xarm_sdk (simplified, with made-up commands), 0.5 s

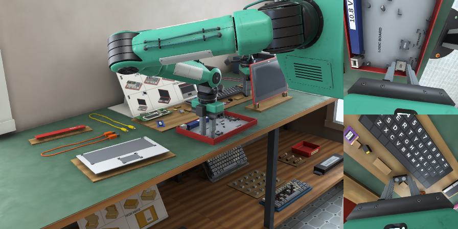R 616 -331 25, 0 0 -100, 82 -57 -1, 39. L 405 160 23, 0 0 -100, -100 -4 0, 30. Base. Camera -519 1151 582, 70 -63 -34, -67 -74 -3
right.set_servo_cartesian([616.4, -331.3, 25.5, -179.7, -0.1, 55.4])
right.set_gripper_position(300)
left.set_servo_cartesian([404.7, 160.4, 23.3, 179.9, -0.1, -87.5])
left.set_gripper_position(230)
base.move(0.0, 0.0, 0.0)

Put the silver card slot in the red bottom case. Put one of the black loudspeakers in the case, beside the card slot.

right.set_servo_cartesian([616.3, -331.3, 25.6, -179.7, -0.1, 55.4])
right.set_gripper_position(258)
left.set_servo_cartesian([404.6, 160.4, 28.0, 179.9, -0.1, -87.5])
left.set_gripper_position(0)
base.move(-0.1, 0.1, 0.0)
